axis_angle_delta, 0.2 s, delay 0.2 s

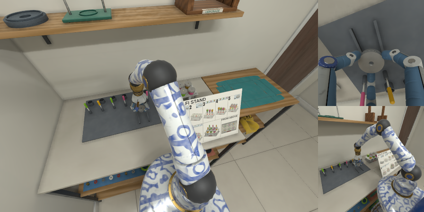R 566 123 94, 4 -1 -100, 71 70 2, 47, tips 0 -31 146, 28 16 146, -28 17 146. Base. Head -14 50. Camera 15 133 764, 62 -15 -77, -23 -97 0

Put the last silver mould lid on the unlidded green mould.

position: 6.0 -6.7 4.2; rotation: -0.15 -0.72 0.68 4.0; gripper: 3.3; thumb: 0.0 0.9 -0.3; index: -1.1 -0.6 -0.4; middle: 1.2 -0.7 -0.4
base: 0.0 0.0 0.0
